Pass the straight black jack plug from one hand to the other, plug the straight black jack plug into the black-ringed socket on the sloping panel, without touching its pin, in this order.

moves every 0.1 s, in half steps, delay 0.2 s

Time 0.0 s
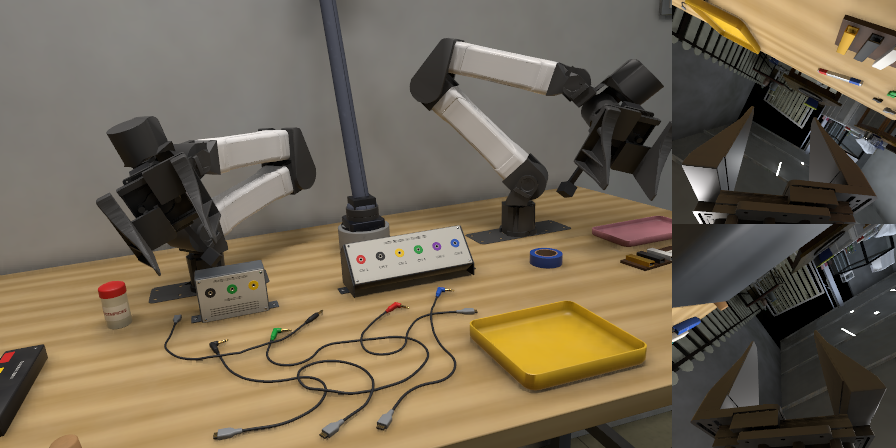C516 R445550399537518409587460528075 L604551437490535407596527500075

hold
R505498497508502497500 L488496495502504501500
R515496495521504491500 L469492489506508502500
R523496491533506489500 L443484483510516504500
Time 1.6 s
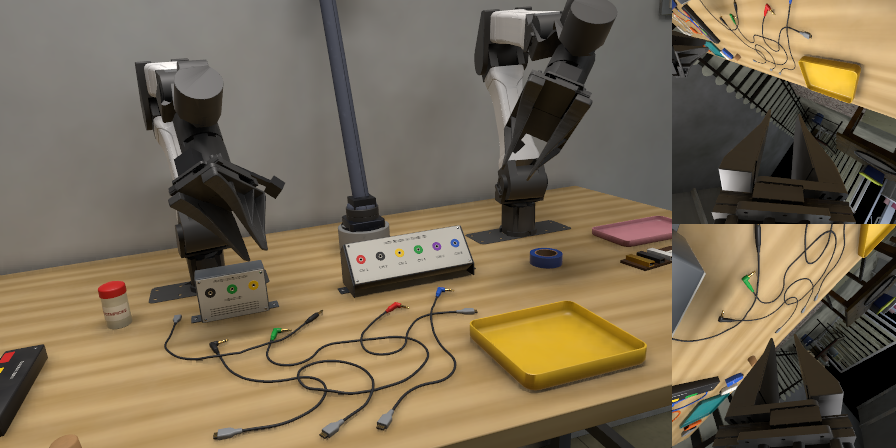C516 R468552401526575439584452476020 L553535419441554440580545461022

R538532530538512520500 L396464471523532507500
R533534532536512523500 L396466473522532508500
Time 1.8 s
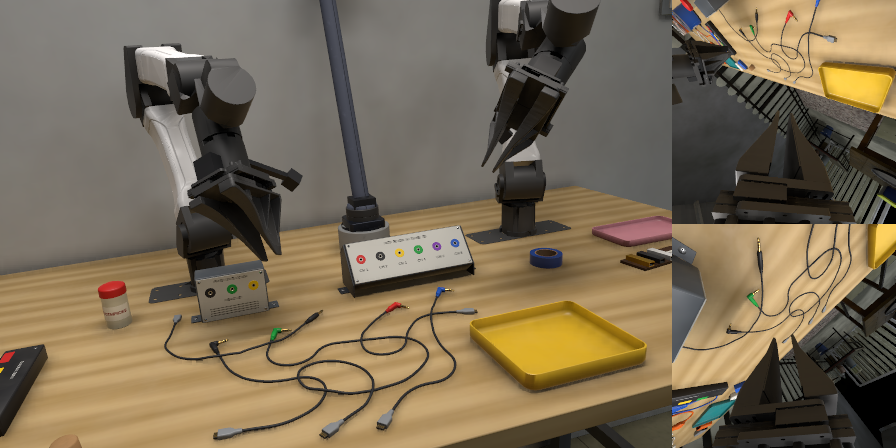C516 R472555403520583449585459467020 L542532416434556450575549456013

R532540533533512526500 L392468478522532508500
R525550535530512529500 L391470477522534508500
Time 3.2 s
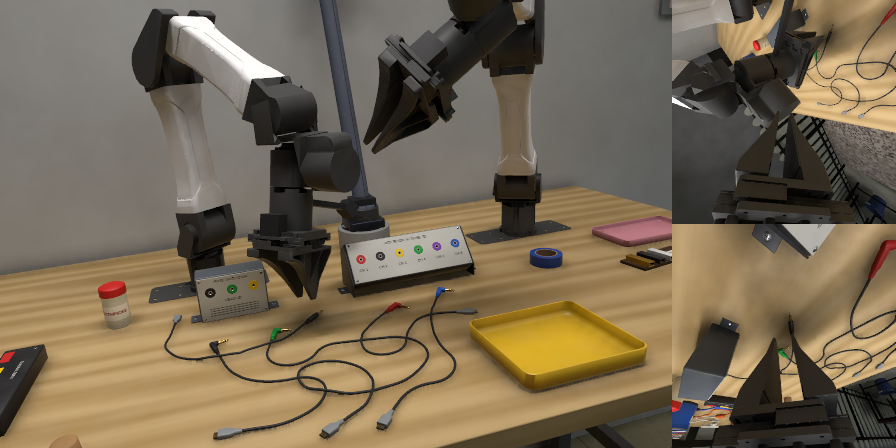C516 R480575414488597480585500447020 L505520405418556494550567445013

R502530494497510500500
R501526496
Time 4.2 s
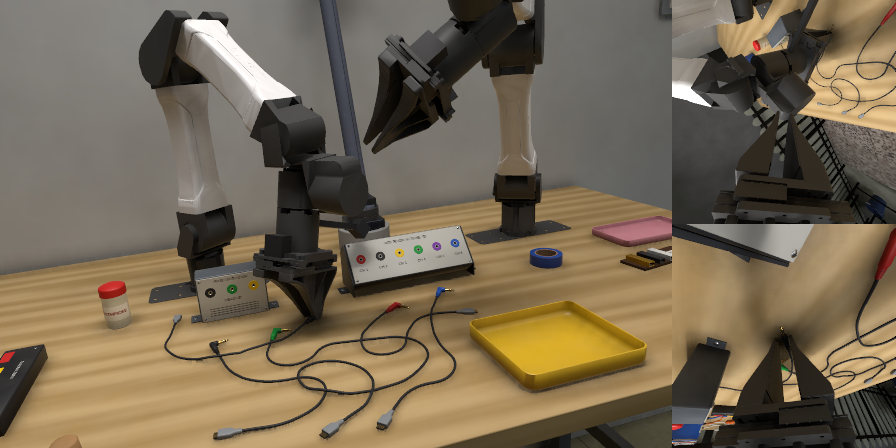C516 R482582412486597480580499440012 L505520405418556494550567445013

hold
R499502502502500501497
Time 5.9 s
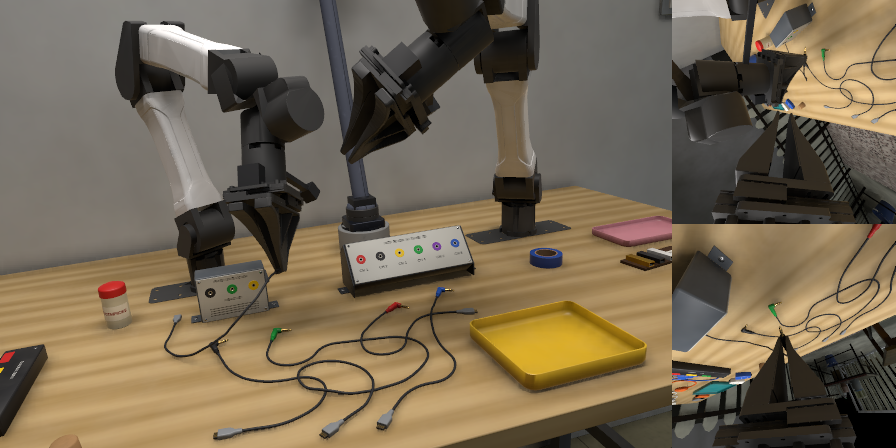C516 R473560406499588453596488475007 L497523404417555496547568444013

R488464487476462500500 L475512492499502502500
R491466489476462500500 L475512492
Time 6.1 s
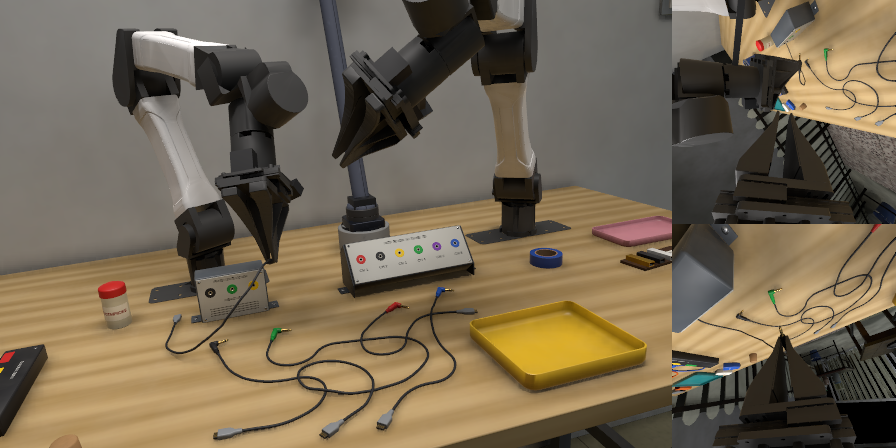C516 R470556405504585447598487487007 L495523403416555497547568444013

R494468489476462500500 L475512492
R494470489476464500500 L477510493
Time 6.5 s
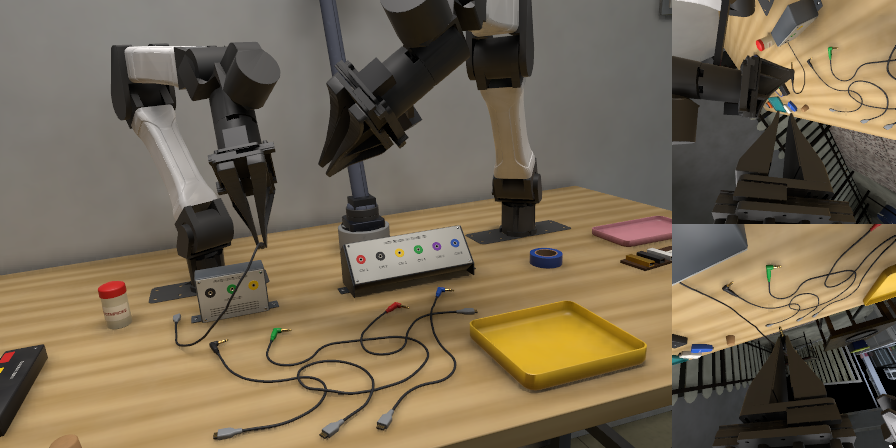C516 R469550403518576437598487513007 L490525402416554497546568443013

R505476491476462500500 L476516495
R511482494476462500500 L476514495
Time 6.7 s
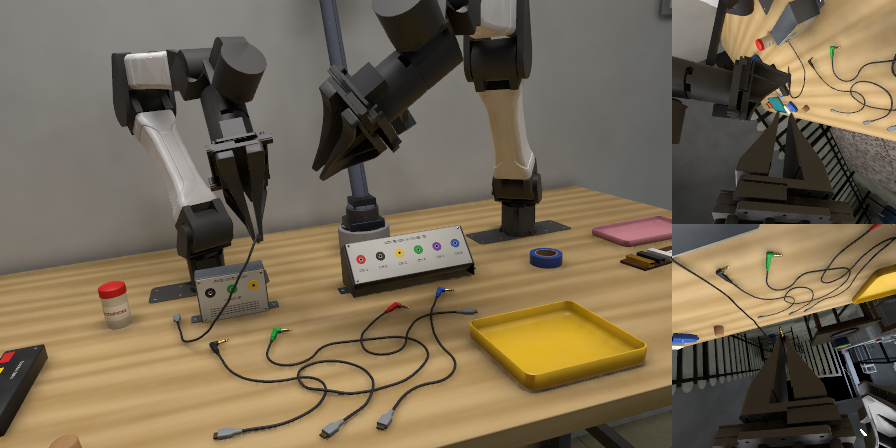C516 R468547402525571434596489524007 L488526402416554497546568443013

R511486496474462499500 L474512496
R513488498474462499500 L476514497
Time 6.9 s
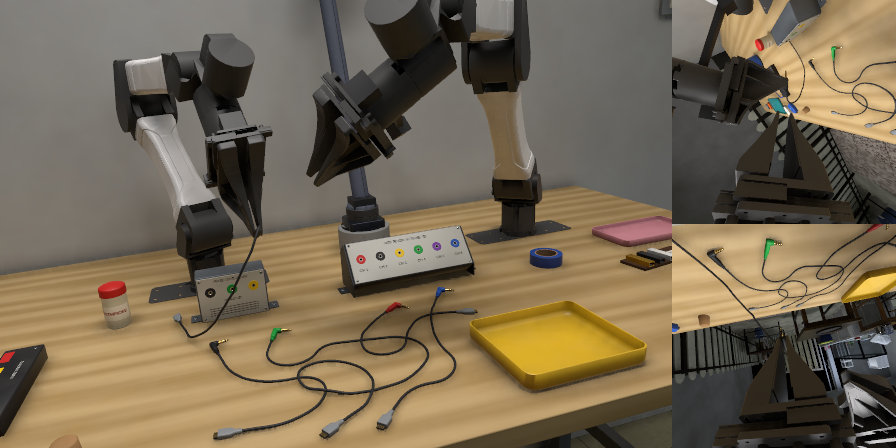C516 R468545402533566433593491536007 L486528402416554498545569443013

R513488498474462499500 L477514496
R513486498474464499500 L480514496
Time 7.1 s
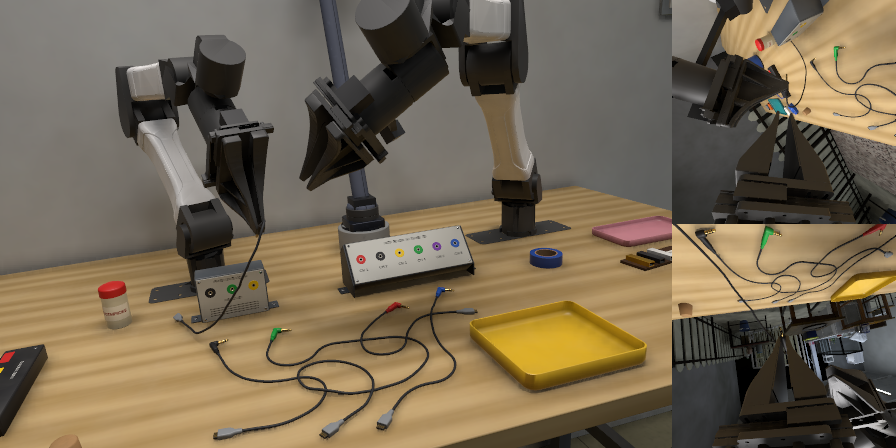C516 R469544402541561432588494548007 L484529402416554498545569443013

R513486498476464500500 L484512497
R513488498476466500500 L487508497
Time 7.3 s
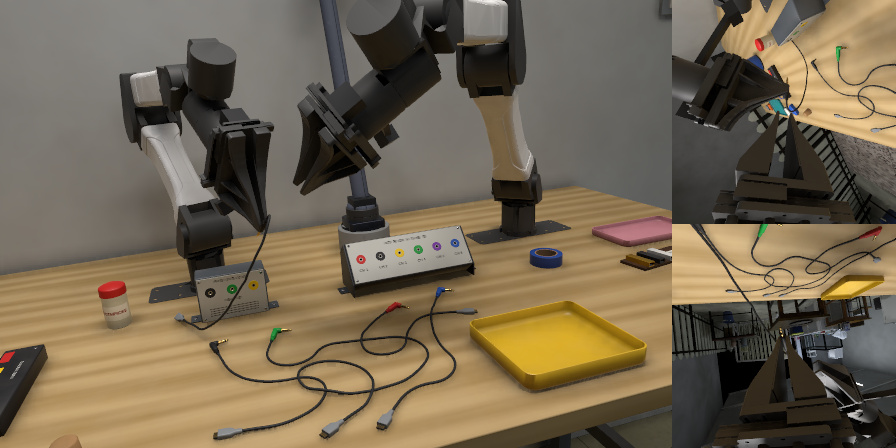C516 R470543402549556433581498558007 L482530402416554498545569443013

R511490499482476500500 L491506498
hold
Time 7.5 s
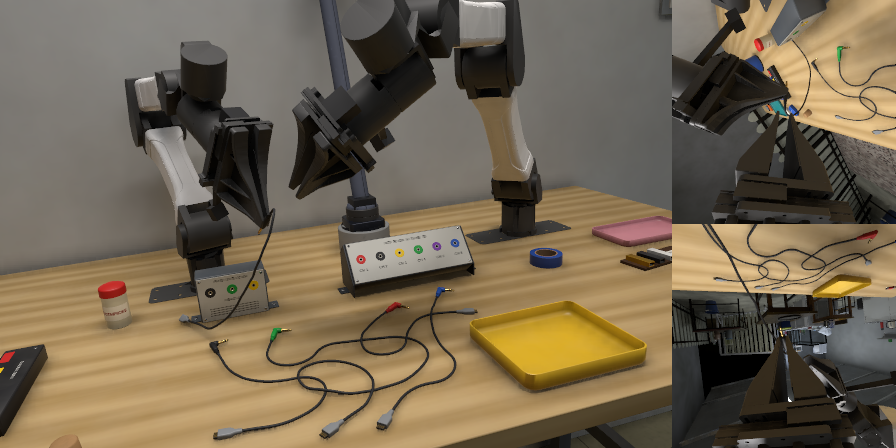C516 R471542402556551435574503567007 L481531402416554498545569443013

hold
hold
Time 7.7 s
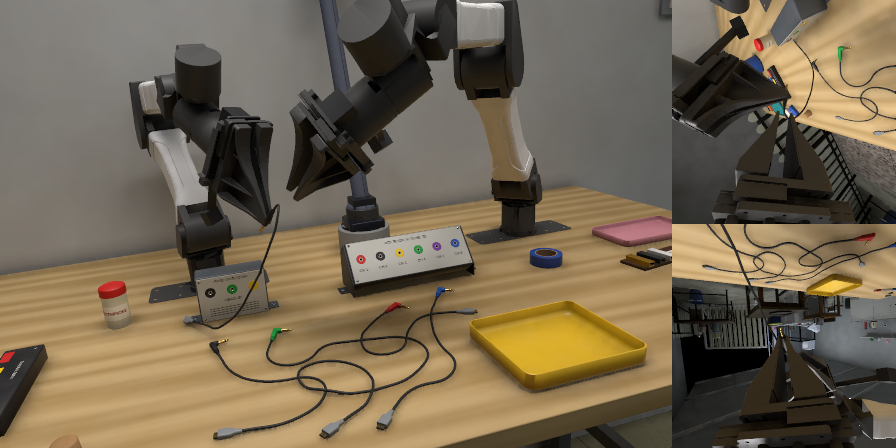C516 R472541402561548437570506572007 L480531402416554498545569443013

hold
hold
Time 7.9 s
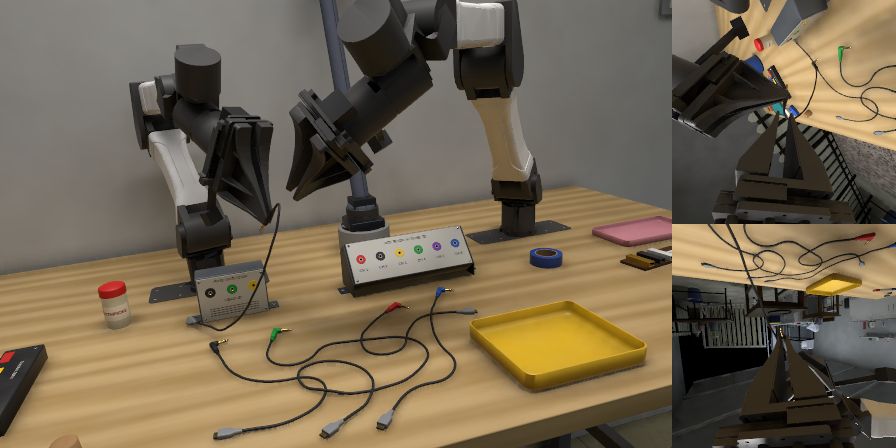C516 R472541402561548437570506572007 L480531402416554498545569443013

hold
hold
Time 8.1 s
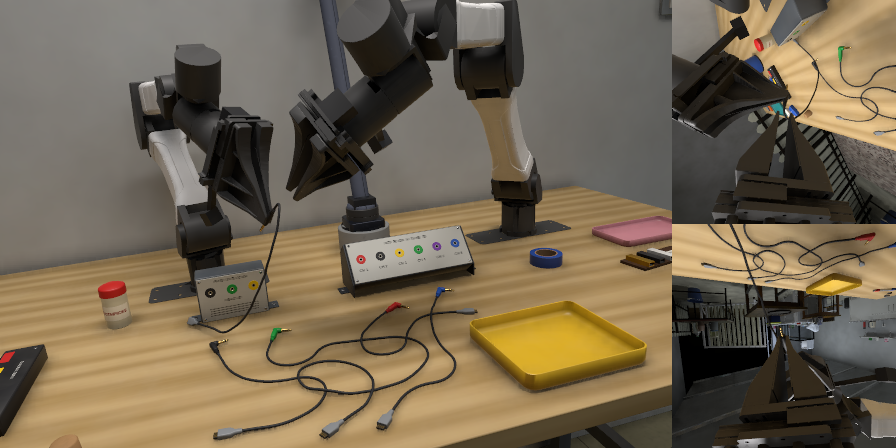C516 R472541402561548437570506572007 L480531402416554498545569443013

hold
hold
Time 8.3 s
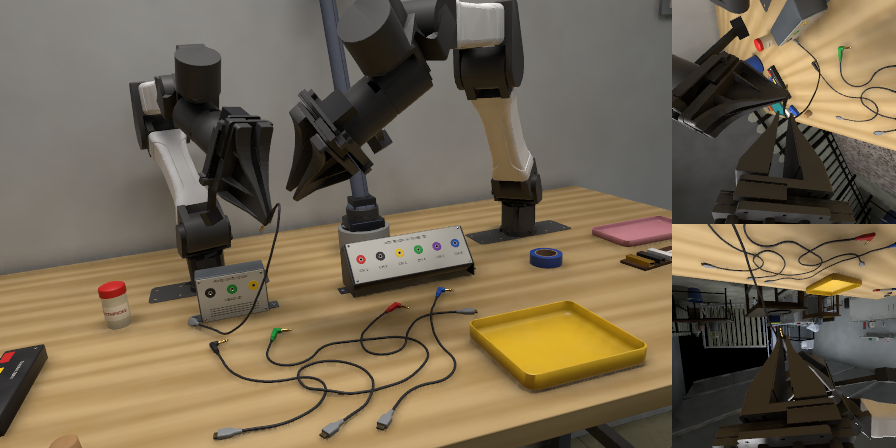C516 R472541402561548437570506572007 L480531402416554498545569443013

hold
hold
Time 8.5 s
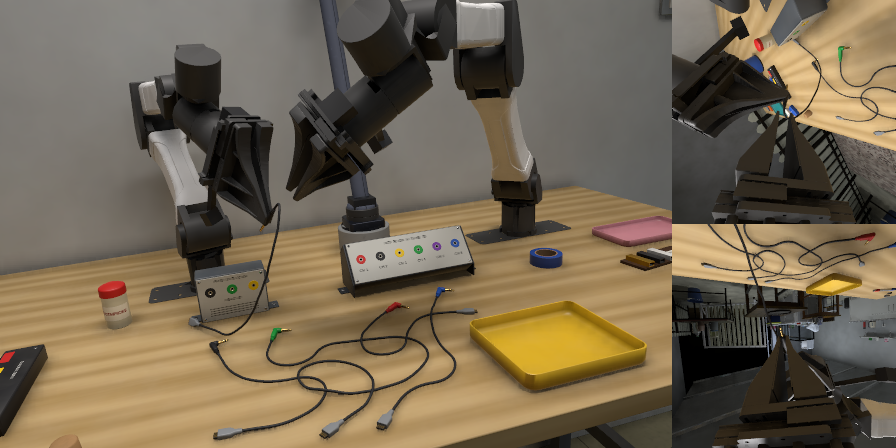C516 R472541402561548437570506572007 L480531402416554498545569443013

hold
hold
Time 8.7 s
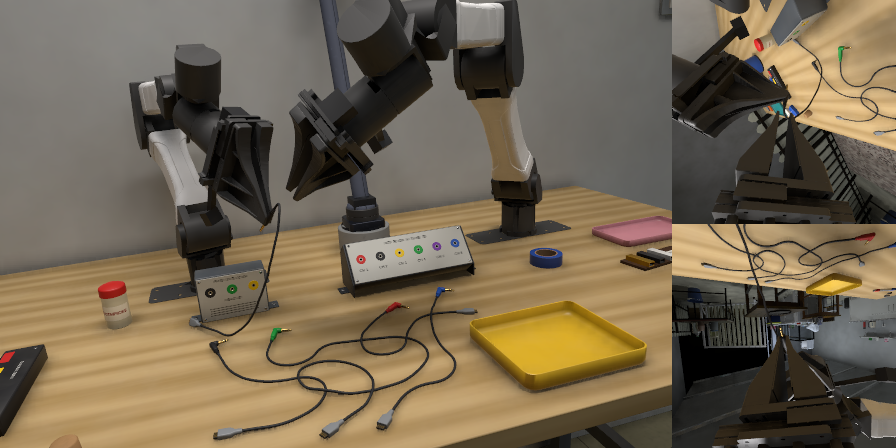C516 R472541402561548437570506572007 L480531402416554498545569443013

hold
hold
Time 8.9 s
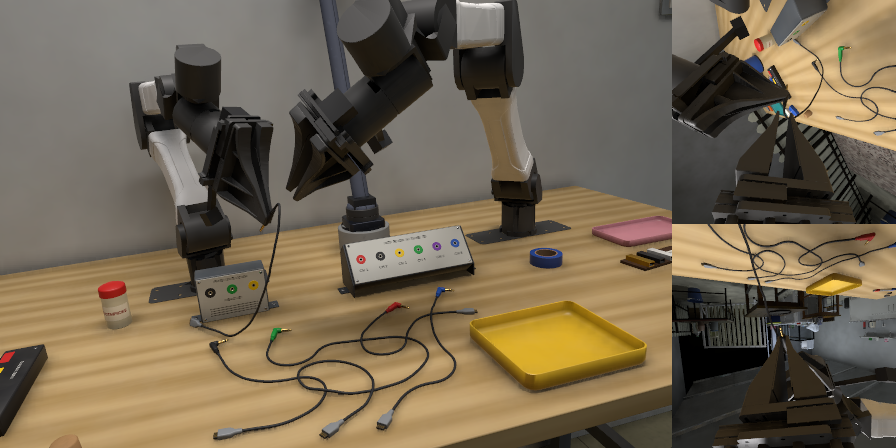C516 R472541402561548437570506572007 L480531402416554498545569443013

hold
L490508496498498499500
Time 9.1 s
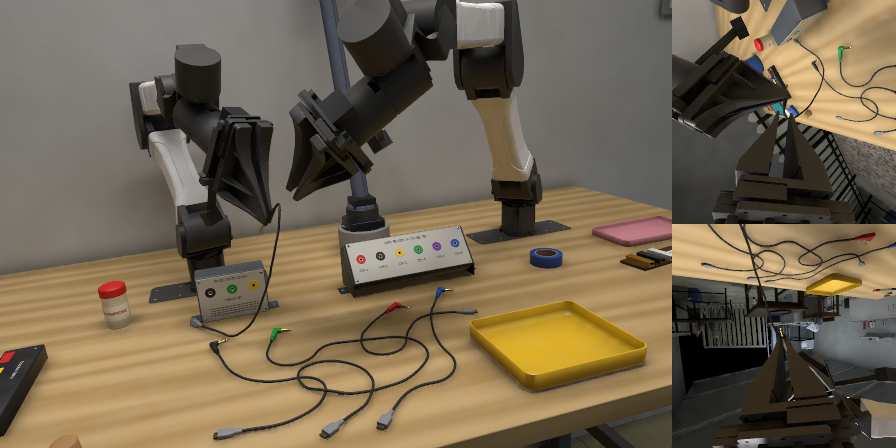C516 R472541402561548437570506572007 L480531402416554498545569443013

L483514496
L477518496
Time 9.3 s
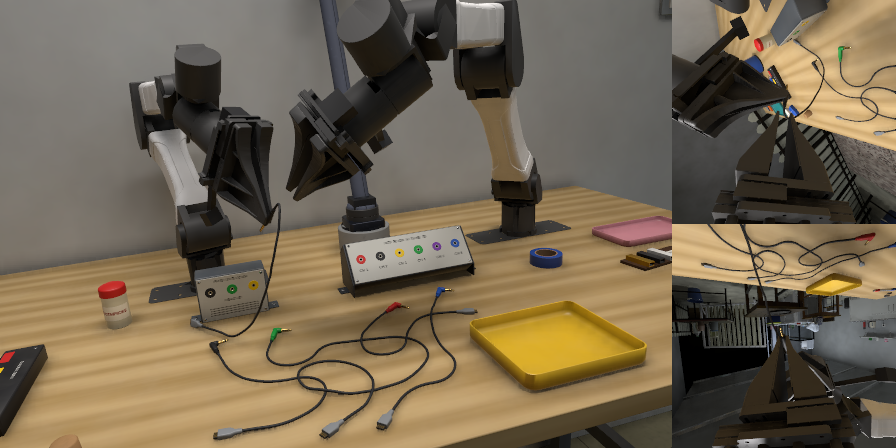C516 R472541402561548437570506572007 L480531402416554498545569443013

L478518494498498499500
L480516496
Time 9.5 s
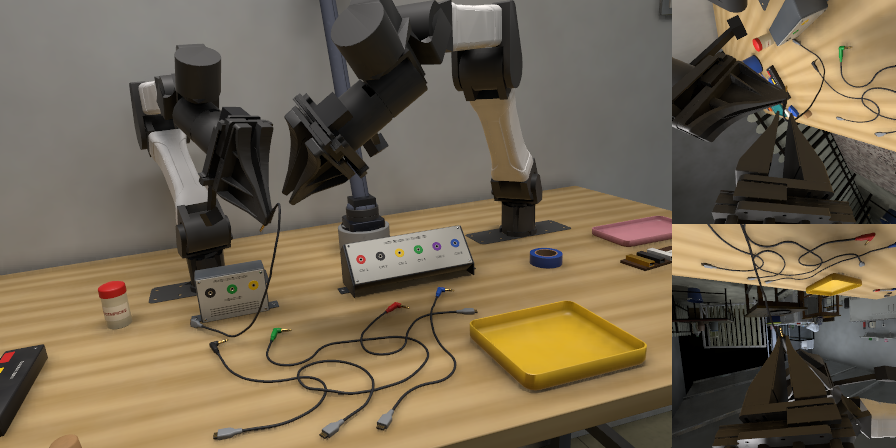C516 R472541402561548437570506572007 L478533401416554498546568443013

L481514497
L483510498
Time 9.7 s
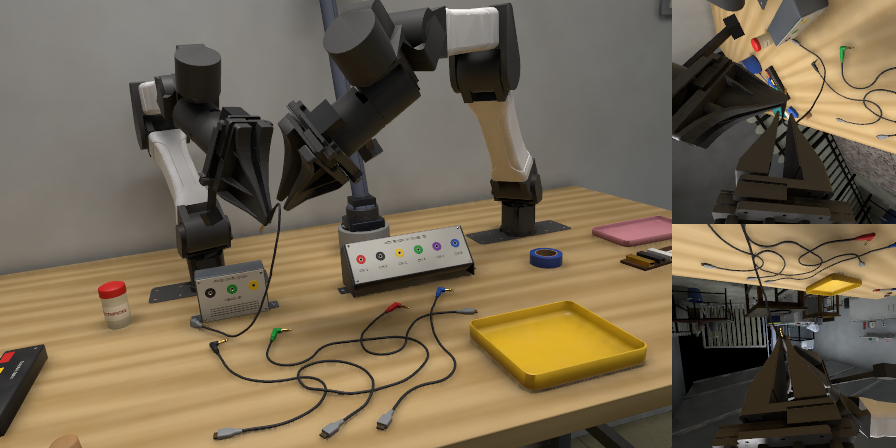C516 R472541402561548437570506572007 L477535401416555497546568443013

L484510497
hold
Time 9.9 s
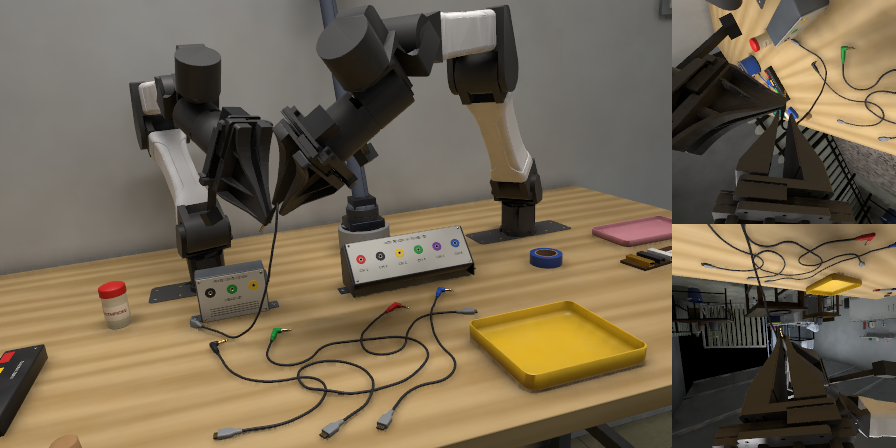C516 R472541402561548437570506572007 L475536401416555497546568443013

hold
L496502499500500500487
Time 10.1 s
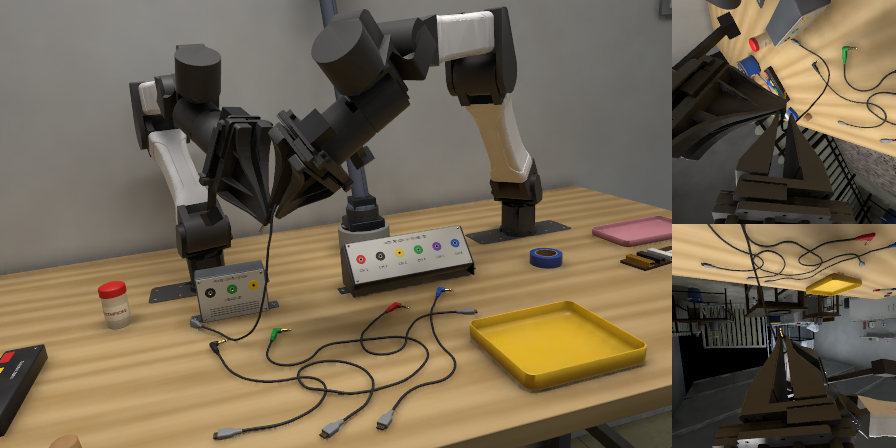C516 R472541402561548437570506571007 L474536401416555497546568443013

hold
L497502497
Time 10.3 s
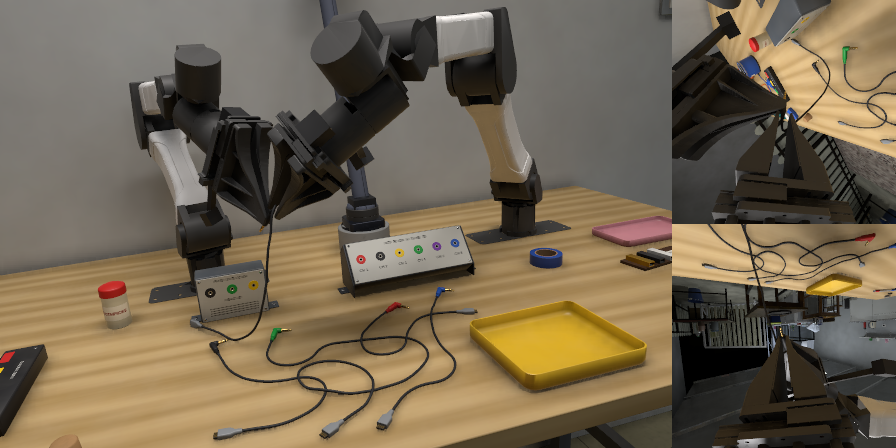C516 R472542402561548437570506571007 L474537401416555497546568443013

L498504496498498499500
R504496498
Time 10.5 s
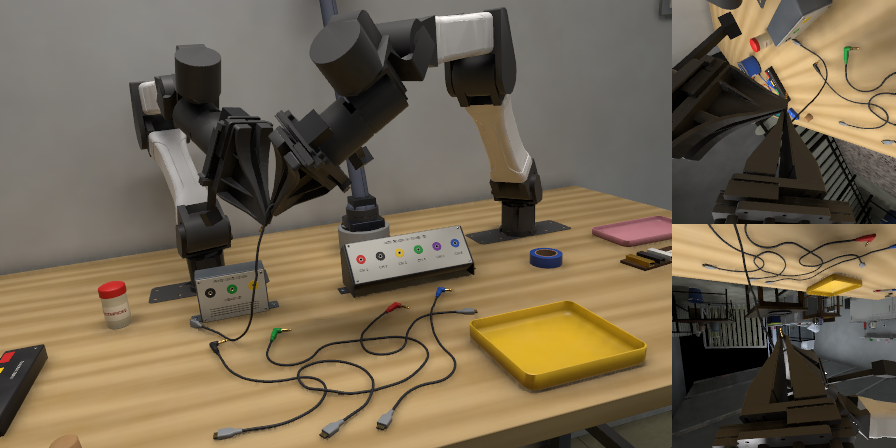C516 R472542402561548436570506571007 L474536401416555497546568443004

hold
hold
R504496498498496499529
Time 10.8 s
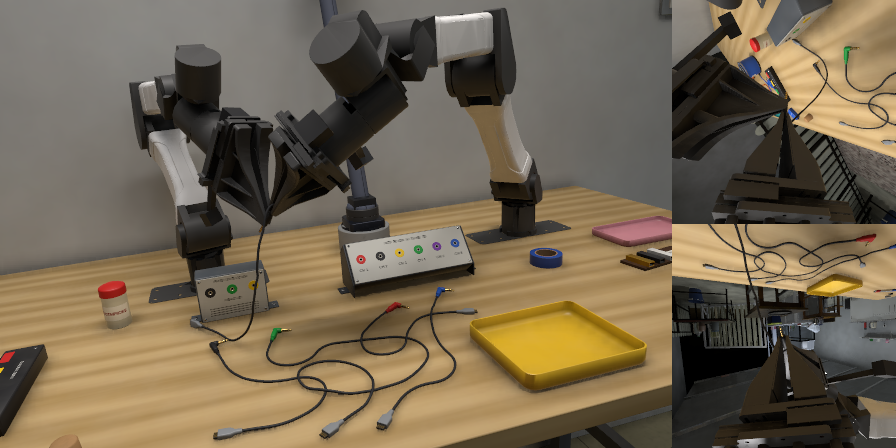C516 R472542402560548436570507571007 L474536401416555497546568443004

hold
hold
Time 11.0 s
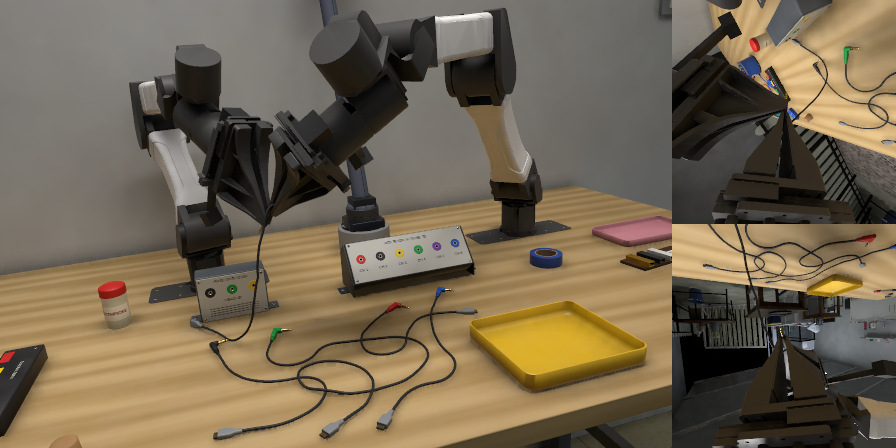C516 R472542401560548436570506571007 L474536401416555497546568443004

hold
R501492498
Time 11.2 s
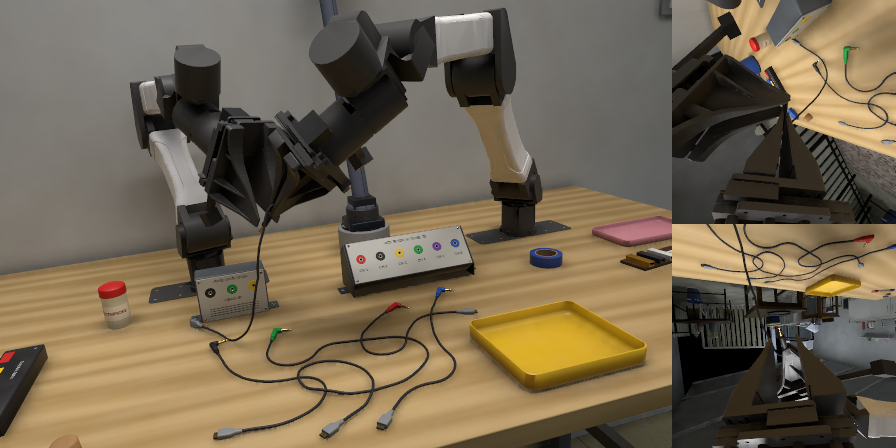C516 R472542402561548437569506572036 L474536401416555497546568443004

R493484508
R487478518498496499500
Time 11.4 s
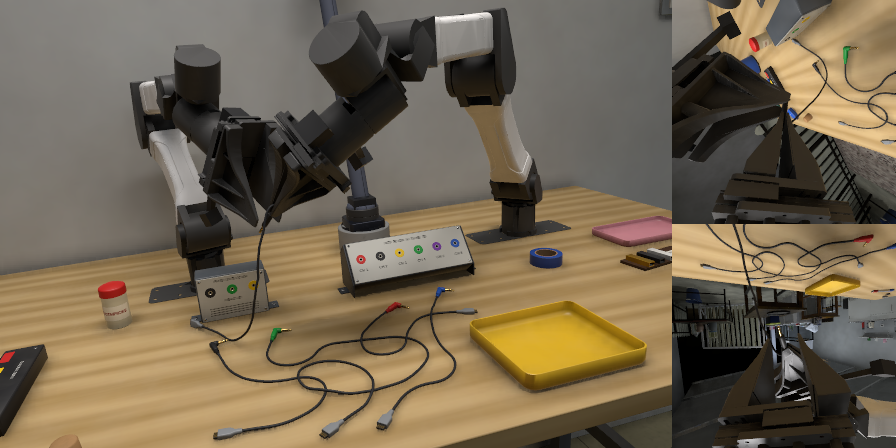C516 R472542402561548437569506572036 L474536401416555497546568443004

R492484528502486501500
R501494530503474503500 L501504498
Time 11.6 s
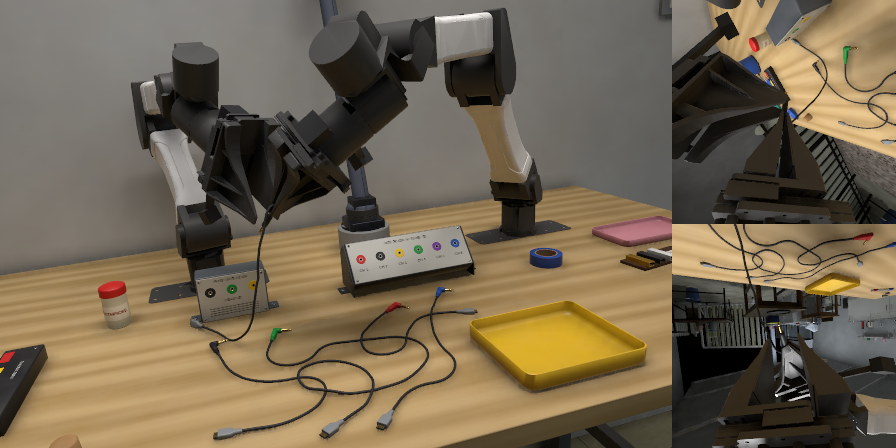C516 R472540402562547437569506572036 L474536401416555497546568443004

R509504529505464504500 L516510506503502497500
R515512526506460505500 L534518516508506491500
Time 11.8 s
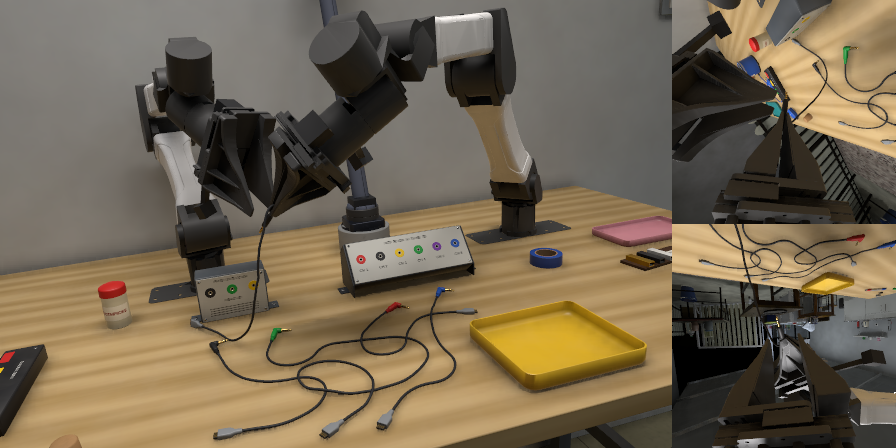C516 R471539405564548440565506575036 L474537401416555497546568443004

R517514526506460505500 L556524533515512486500
R517516526505460504500 L578530544521514481500
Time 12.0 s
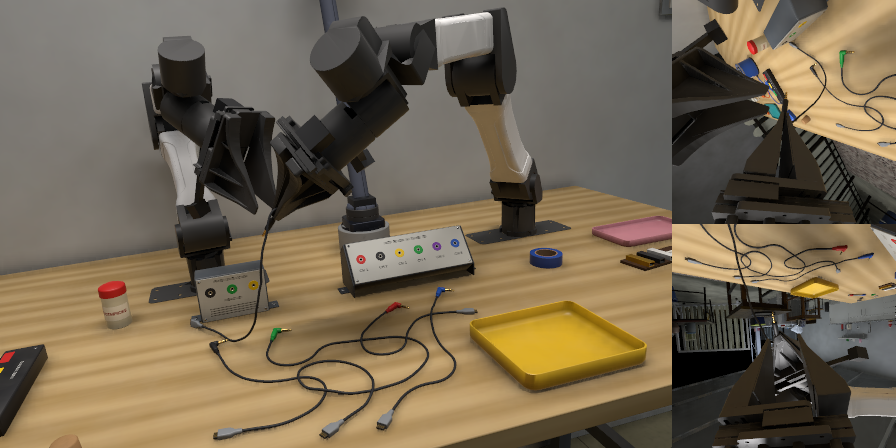C516 R472540407570550449556506583036 L475538402417556498547568444004

R517518526505458504500 L593536552526516480500
R517518526506458502500 L597538553527518478500
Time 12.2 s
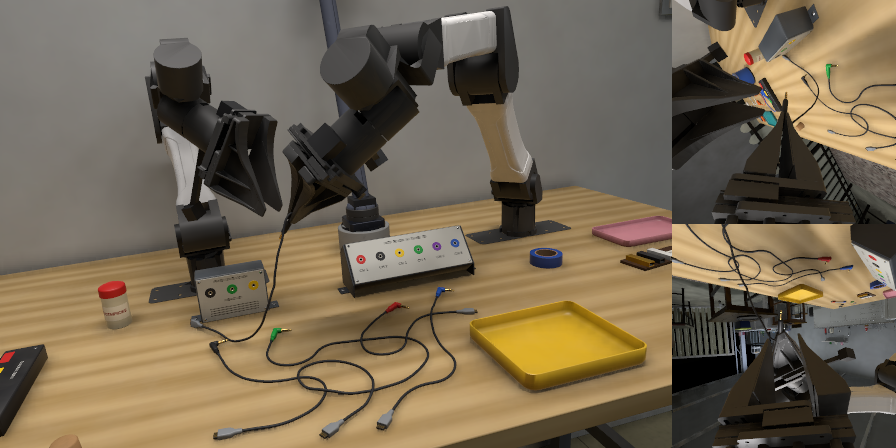C516 R473541409575552459545505589036 L481541405420560505549568445004

R517516526507458504500 L600538555528518477500
R517518526506460505500 L598536555527518478500
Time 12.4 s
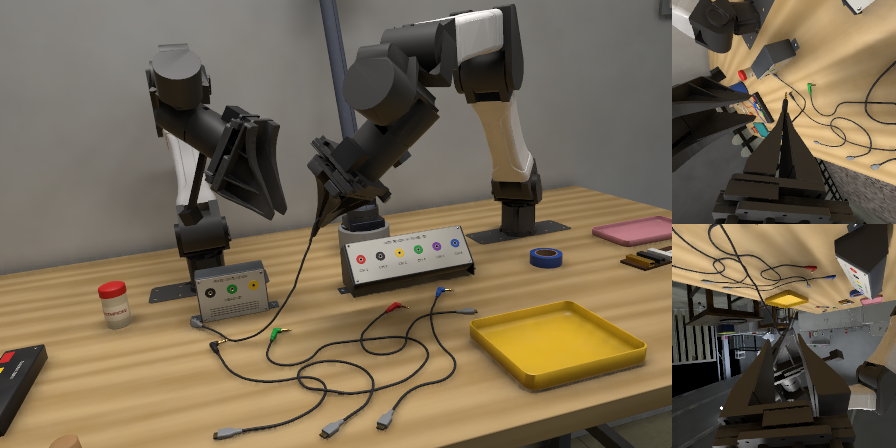C516 R475543412579554470533504594036 L490545409425565514551569449004

R517518523505460504500 L588538555526516480500
R517518523506460502500 L572534552520512483500
